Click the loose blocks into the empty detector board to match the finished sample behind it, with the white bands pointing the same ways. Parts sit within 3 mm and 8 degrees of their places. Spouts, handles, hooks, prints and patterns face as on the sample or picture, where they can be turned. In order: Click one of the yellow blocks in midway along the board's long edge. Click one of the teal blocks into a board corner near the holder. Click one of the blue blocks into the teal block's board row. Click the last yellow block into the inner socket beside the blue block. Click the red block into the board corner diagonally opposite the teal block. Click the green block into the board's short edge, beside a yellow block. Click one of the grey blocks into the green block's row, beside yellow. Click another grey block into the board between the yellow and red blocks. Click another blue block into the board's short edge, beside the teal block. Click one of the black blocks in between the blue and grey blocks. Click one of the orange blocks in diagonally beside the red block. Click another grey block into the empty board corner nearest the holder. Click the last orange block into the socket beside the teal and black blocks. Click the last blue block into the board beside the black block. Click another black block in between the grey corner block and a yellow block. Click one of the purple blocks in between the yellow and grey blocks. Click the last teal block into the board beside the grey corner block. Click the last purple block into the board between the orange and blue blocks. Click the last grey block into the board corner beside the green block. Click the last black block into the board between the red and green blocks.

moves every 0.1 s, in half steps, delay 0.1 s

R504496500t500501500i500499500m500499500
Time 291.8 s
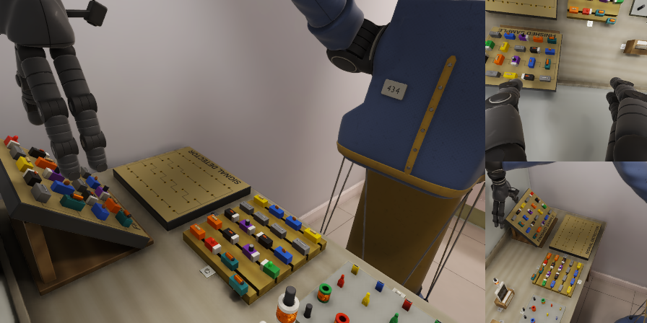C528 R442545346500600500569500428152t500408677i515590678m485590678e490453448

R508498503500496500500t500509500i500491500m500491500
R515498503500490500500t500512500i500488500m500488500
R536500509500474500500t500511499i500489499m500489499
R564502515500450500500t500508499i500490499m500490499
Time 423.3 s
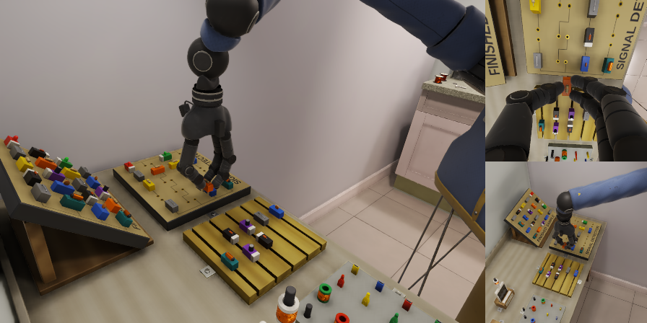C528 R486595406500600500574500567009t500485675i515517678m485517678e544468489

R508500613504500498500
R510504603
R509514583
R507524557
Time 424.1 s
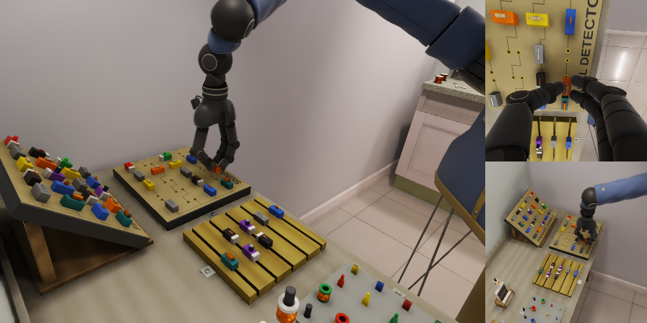C528 R488602436501600501574498567009t500485675i515517678m485517678e551470513

hold
hold
hold
R501502497504502498500
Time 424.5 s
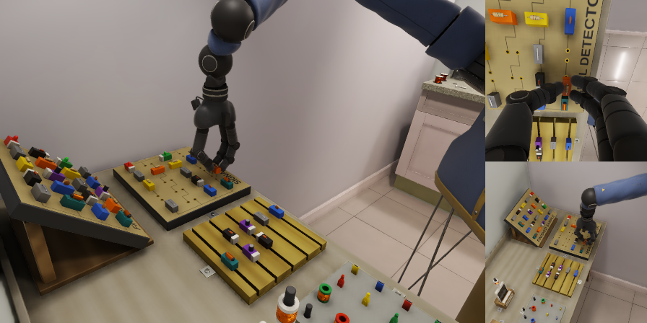C528 R488602436501600501574498567009t500485675i515517678m485517678e551471513

R498506496504502495500
R498510496503502496500
R499512498e493506490
Re495504496
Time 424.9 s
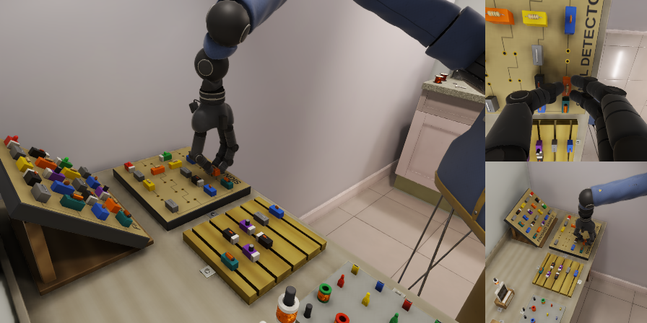C528 R487604436504600503575495566009t500485675i515517678m485517678e549472511

hold
hold
R501498497
R501500497
R502508499
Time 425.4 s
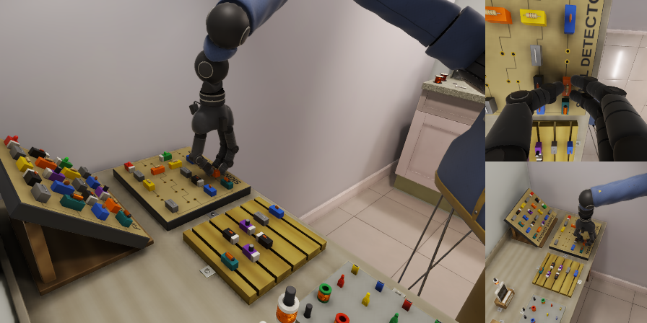C528 R487605436504600503575495566009t500485675i515517678m485517678e549472510

R502518499
R502524499
R504522500t500537477i500469485m500468484
R504528500
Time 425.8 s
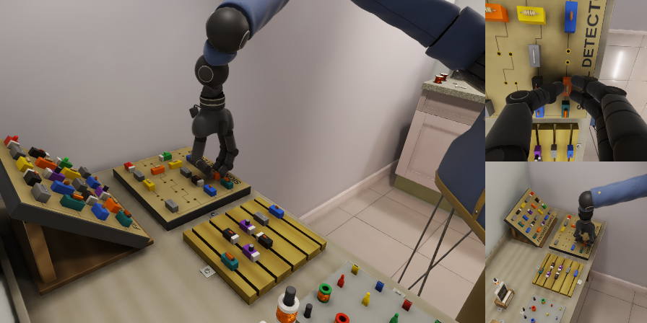C528 R487607436503600503575496566009t500486675i515517677m485517677e548473510

R504532503
R504532503
R504530503
R503518501
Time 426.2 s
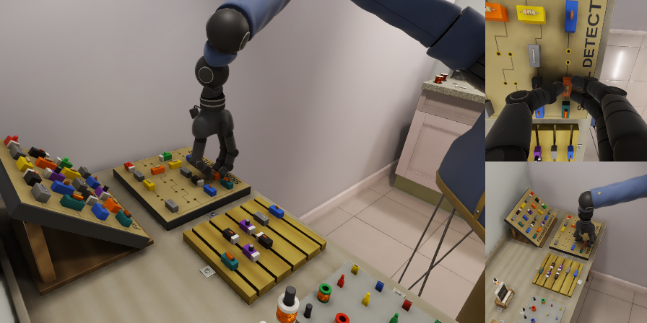C528 R487608436503600503575496566009t500486675i515517677m485517677e548474510

R503506501
R503498501
R502494499
R502494499
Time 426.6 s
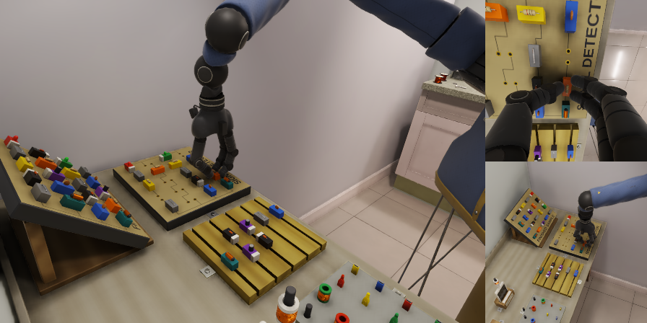C528 R487607436504600503575495566009t500486675i515517677m485517677e548474510

hold
R502494499
hold
Rt500529484i500476489m500475489
Rt500510496i500491497m500491497
R502496499t500499500i500501500m500501500
R502496499t500498500i500502500m500502500
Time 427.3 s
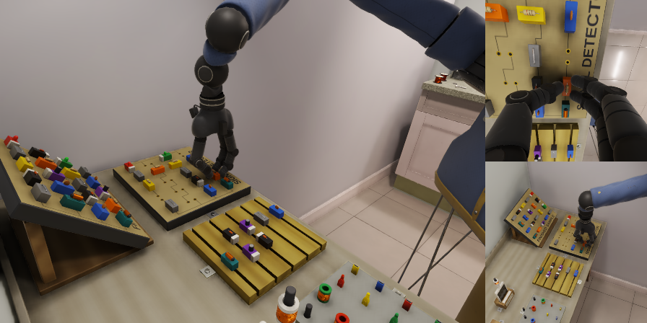C528 R487607436504600503575495566011t500484676i515517678m485517678e548473510

R502494499t500498500i500503500m500503500
R502486499
R503476496t500500499i500501500m500501500
R503468496t500499499
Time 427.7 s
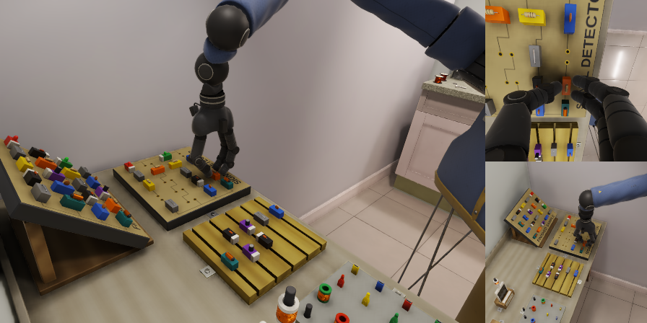C528 R487606436504600503575496566016t500482676i515520678m485520678e549473511

R506464495t500497500e509480495
R519470484t500497501m500501500
R534480469t500497501i500501500
R553490450499500503500t500498501
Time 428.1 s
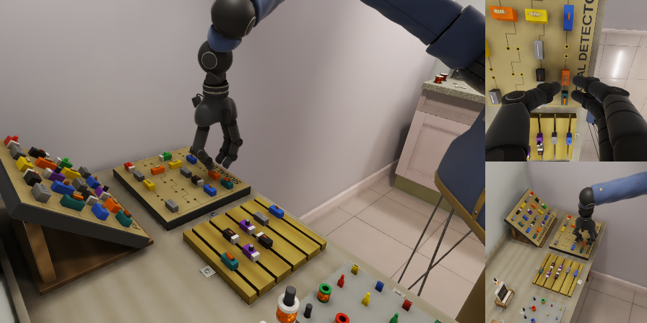C528 R490599434503600503575496566019t500479676i515520678m485521678e551468510

R572496434
R582498424498498501500
R585500420498498501500e493496477
R584502423496498502500e492496471
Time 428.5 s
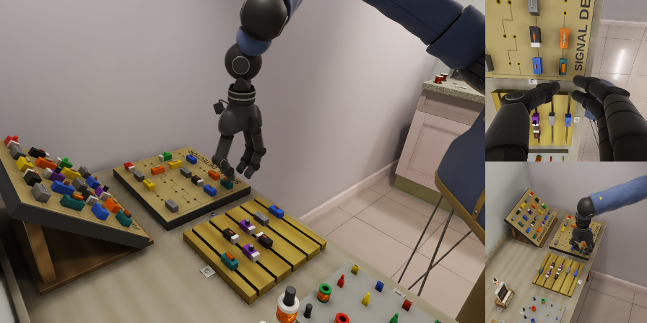C528 R505599420501600502575498566021t500478676i515521678m485521678e551467508

R586502422
R576506429
R562508441498498501500
R541508461
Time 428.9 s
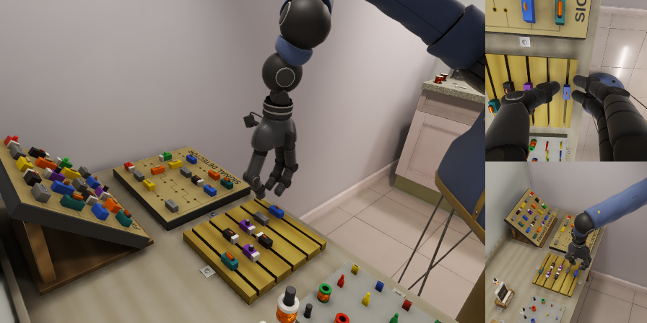C528 R523600404500600501574499567021t500478676i515521678m485521678e548466500

R522504482497500499500
R510502493
hold
hold
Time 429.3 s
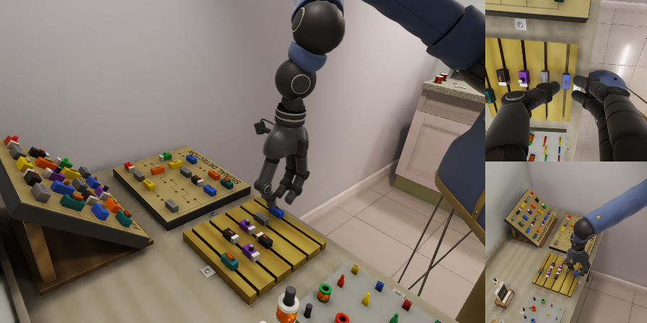C528 R527601401500600499574500567021t500478676i515521678m485521678e547467498

hold
R501504497
R501512497500502500500
R501520497
R501524497
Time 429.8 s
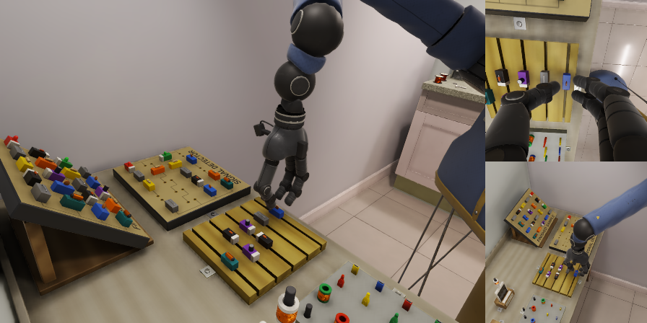C528 R527603400500600499574500567021t500478676i515521678m485521678e546468497

R501522497
R501514497e495508494
R502506499
hold
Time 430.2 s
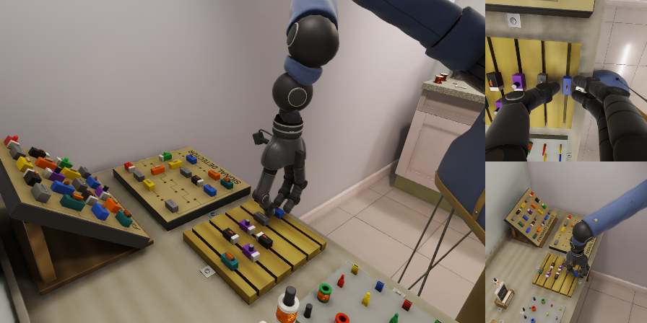C528 R527608400500600499574500567021t500478676i515521678m485521678e545471496

hold
hold
Rt500504500i500496500m500495500
hold
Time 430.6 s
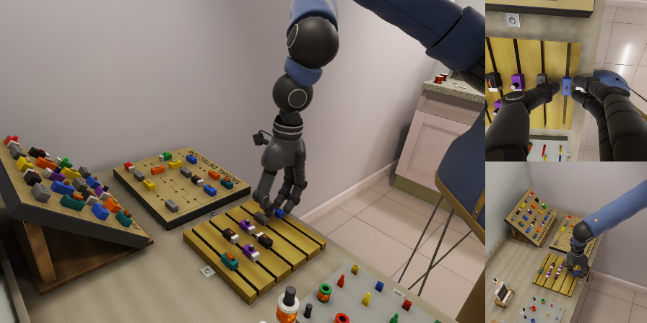C528 R527608400500600499574500567021t500478676i515521678m485521678e545471496

Rt500505500i500496500m500495500
Rt500504500i500496500m500495500
Rt500501500i500499500m500499500
Rt500515493i500489495m500488495
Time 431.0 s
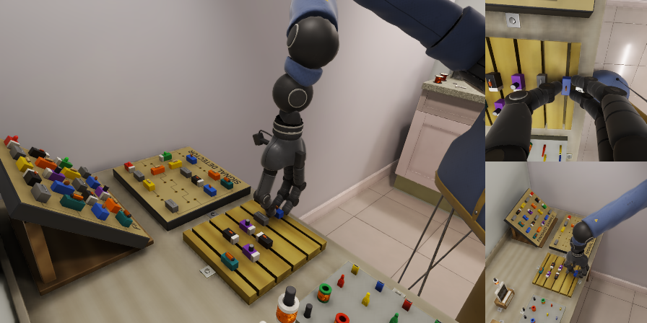C528 R527608400500600499574500567013t500482677i515518678m485517679e545471496

Rt500529484i500477490m500477489
Rt500538476i500470485m500469484
R501492497i500470485
R503480496m500469484
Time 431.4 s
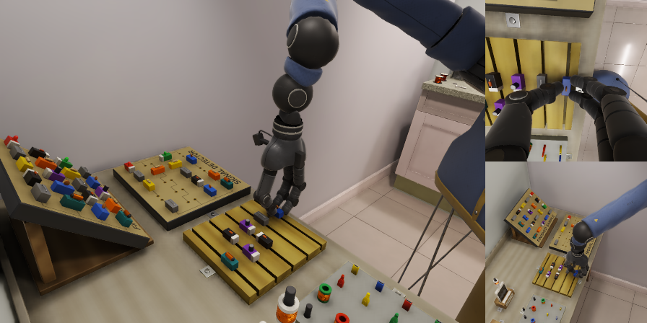C528 R527608400500600499574500567009t500484675i515516677m485516678e545471496

R501466497t500536478
R502454499
R492452502500506500500
R474454507500516500500
